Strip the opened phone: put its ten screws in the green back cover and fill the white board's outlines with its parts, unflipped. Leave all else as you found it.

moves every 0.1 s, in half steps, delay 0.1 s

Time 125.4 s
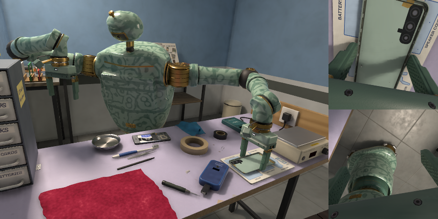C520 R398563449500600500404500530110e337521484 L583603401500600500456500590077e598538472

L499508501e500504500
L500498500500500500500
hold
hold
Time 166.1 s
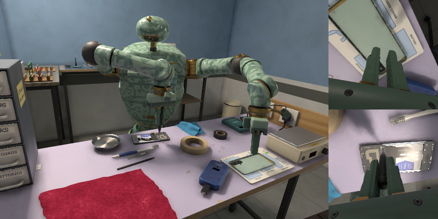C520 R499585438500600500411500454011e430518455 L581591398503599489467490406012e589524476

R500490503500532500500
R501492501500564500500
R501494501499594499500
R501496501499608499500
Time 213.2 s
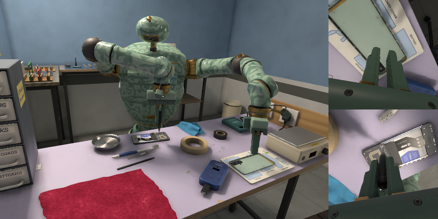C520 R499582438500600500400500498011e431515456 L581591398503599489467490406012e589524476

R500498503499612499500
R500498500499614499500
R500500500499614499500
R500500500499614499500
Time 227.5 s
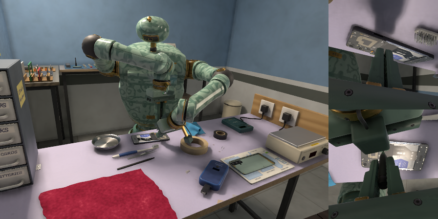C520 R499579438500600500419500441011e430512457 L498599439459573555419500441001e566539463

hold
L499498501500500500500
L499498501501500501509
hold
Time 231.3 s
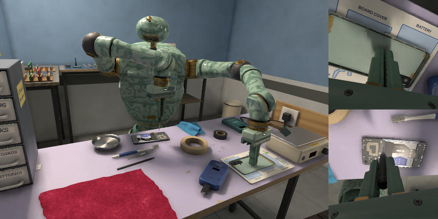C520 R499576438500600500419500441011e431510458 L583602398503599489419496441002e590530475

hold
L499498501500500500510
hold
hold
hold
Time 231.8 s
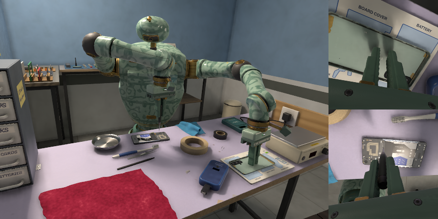C520 R499576438500600500419500441011e431510458 L583602399503599489419496441012e590530475

hold
hold
L500498500
L500492500
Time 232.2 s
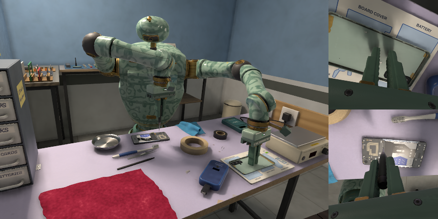C520 R499576438500600500419500441011e431510458 L583602399503599489419496441012e590530475

L499482501
L499466501
L500456503
L500470503
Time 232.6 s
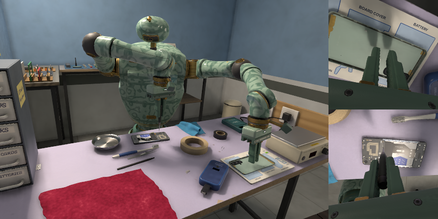C520 R499576438500600500419500441011e431510458 L583599398503599489419496441012e590528475

hold
hold
hold
hold
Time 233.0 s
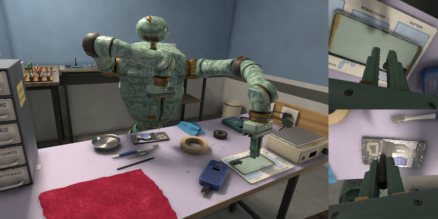C520 R499576438500600500419500441011e431510458 L583595398503599489419496441012e590526476

R503498503500530500500
R506500503499564499500 L500498500
R508500503499590499500
R508498506499604499500
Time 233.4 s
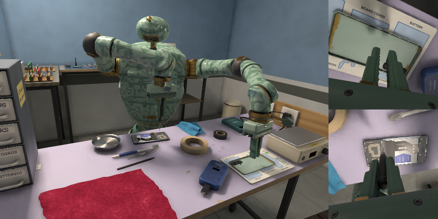C520 R500576438500600500407500462011e431510458 L583595398503599489419496441012e590526475

R508498506499610499500
R510500505499612499500
R508504503499614499500
R508506503499614499500
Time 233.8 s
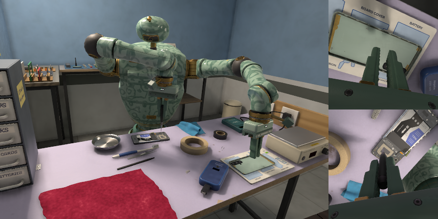C520 R502576439500600500409500541011e433511458 L583595398503599489419496441012e590526475

R510504505499612499500e506516495
R510504505499612499500
R507506505499614499500
R507506505499614499500
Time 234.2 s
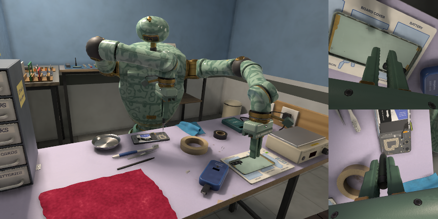C520 R504577440500600500472500596011e434514457 L583595398503599489419496441012e590527475

R510506505499612499500
R508506503499612499500
R508506503499612499500
R507506505499614499500
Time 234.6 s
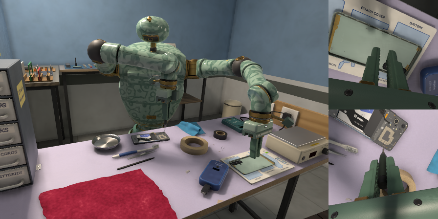C520 R506579440500600500554500584011e436516456 L583595398503599489419496441012e590526475

R508506506499614499500
R510506505499612499500
R508506503499612499500
R508506503499614499500
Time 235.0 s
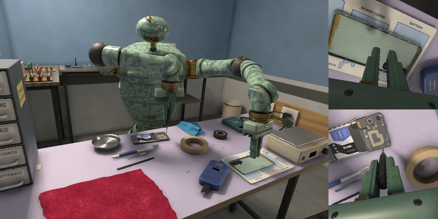C520 R508581441500600500599500514011e437519455 L583595398503599489419496441012e590526475

R506504503499612499500
R504502504499612499500
R503504503499612499500
R503504503499612499500
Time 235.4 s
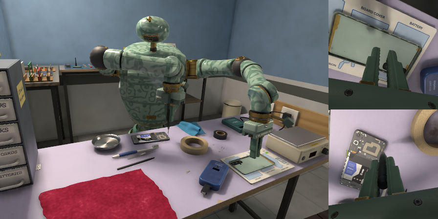C520 R509582441500600500576500435011e438522455 L583595398503599489419496441012e590526475

R503502503499612499500
R501502504501606499500
R503500503500584497500
R501500501499558499500
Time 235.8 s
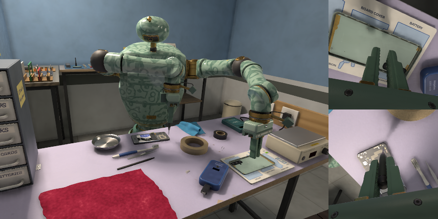C520 R509583442500600500503500400011e439526454 L583595398503599489419496441012e590526475

R500500503500530500500
R500498503500510500500
hold
R500498500
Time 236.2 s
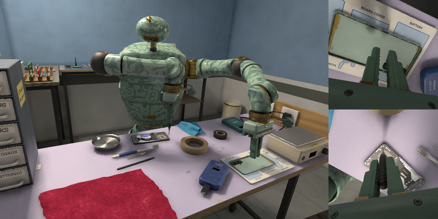C520 R510583442500600500475500403011e439527454 L583595398503599489419496441012e590526475

R500500500
R499506501
R500510503
R500510500
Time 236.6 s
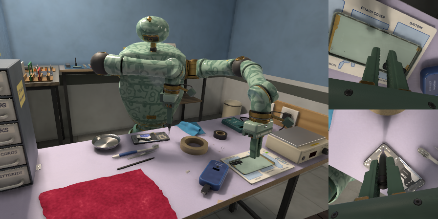C520 R510584442500600500475500403011e439528454 L583595398503599489419496441012e590526475

R500506500
R500502503
R500502503
hold
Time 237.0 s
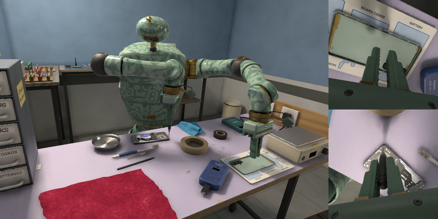C520 R510585442500600499475499403011e439528454 L583595398503599489419496441012e590526475

hold
R499502501500484500500
R499502501501464501500
R500502500501444501500
R500502500501426501500
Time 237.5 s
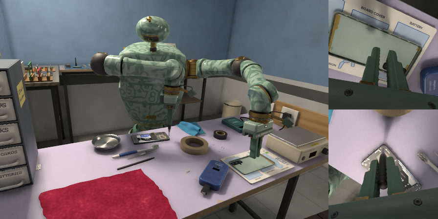C520 R510585442500600500488500401011e439528454 L583595398503599489419496441012e590527475

R499502501501410501500
R499502501500398503500
R499502501500394503500
R500502500501392501500
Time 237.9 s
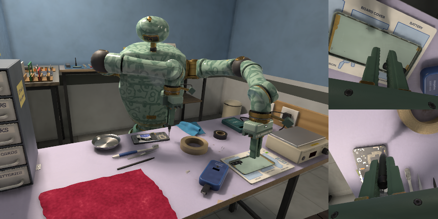C520 R510585441500600500550500413011e439525454 L583595398503599489419496441012e590527475

R500502500501392501500
R500502500499392501500
R499502501499392501500
R500502500501392501500
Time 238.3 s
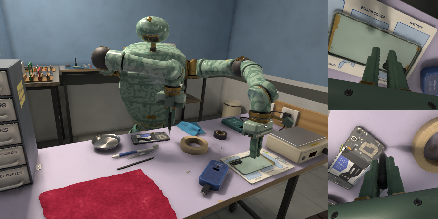C520 R510585441500600500597500476011e440522455 L583595398503599489419496441012e590527475

R500502500501392501500
R500502500500394503500
R500502503499394501500
R499502501501392501500
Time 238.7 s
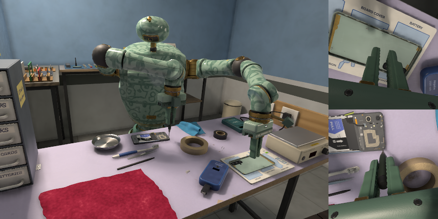C520 R510585441500600500585500553011e440520456 L583595398503599489419496441012e590527475

R500502500501392501500
R499502501501392501500
R500502503501392501500
R499502501501392501500
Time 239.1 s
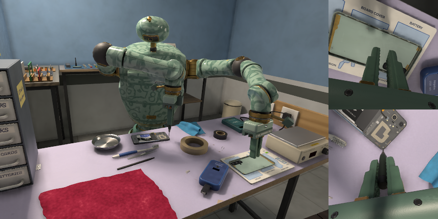C520 R510585442500600500520500598011e441518456 L583595398503599489419496441012e590526475

R499502501501392501500
R499502501501392501500
R499502501499392501500
R499502501499392501500
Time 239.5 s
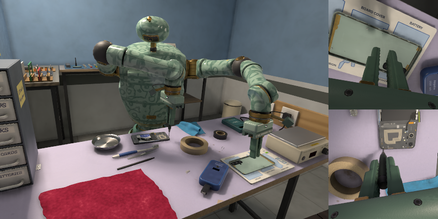C520 R510585442500600500443500582011e441517457 L583595398503599489419496441012e590526475

R500502500501392501500
R500502500501392501500
R500502500501392501500
R499502501501394501500
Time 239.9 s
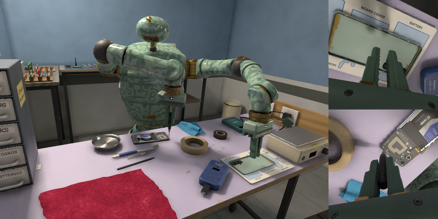C520 R510585442500600500401500515011e441516457 L583595398503599489419496441012e590526475

R499502501500394500500
R499502501500400500500
R500502500500436500500
hold
